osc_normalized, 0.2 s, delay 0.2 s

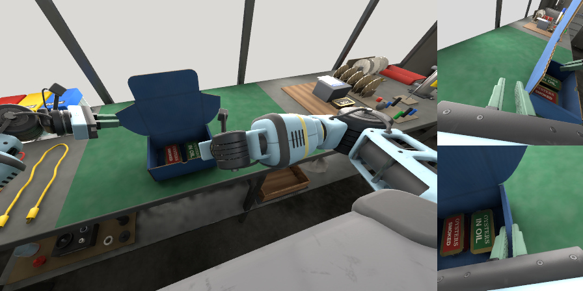R 535 -108 844, 70 -1 -71, 0 -100 1, 9. L 672 164 916, 34 -84 -42, -93 -37 -1, 20. Base. Camera 215 -24 1222, 63 -20 -75, -30 -95 0

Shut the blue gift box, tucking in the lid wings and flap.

[0.000, 0.000, 0.000, 0.000, 0.000, 0.000, 1.00, -0.080, -0.012, -0.006, 0.013, -0.004, -0.084, -0.09, 0.000, 0.000, 0.000]
